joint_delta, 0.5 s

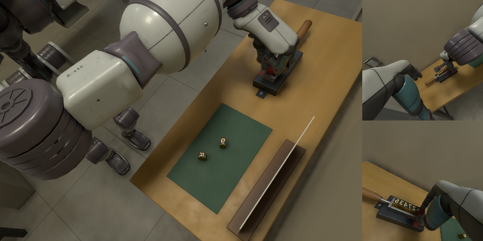R joints 135 -10 -94 83 60 -92 100, 704 357 69, 6 1 -100, 99 -12 6, 4, tips 22 41 153, 24 76 154, 9 56 79. L joints 86 108 -26 120 100 -71 22, 538 527 253, 0 0 -100, -100 0 0, 119, tips 21 14 152, 30 -128 154, 6 -130 154. Torso joints 286. Camera 851 -45 582, -41 26 -87, 76 62 -18

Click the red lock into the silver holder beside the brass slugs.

R496499498499497502501496t503512497i502487496m500500501 L499499500499500500500500t500500500i500499500
